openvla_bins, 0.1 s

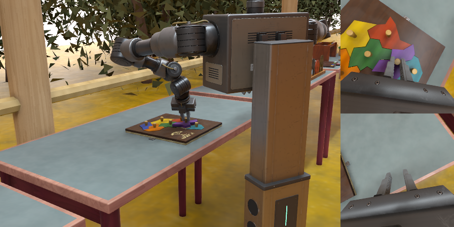R 416 -120 2026, -30 72 63, 78 -19 59, 32. L 77 23 1824, 15 70 70, 97 4 -25, 16. Base. Camera 558, -2 -97 -26

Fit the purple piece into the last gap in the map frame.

128 128 128 128 128 128 75 128 130 128 128 128 128 1 128 128 128
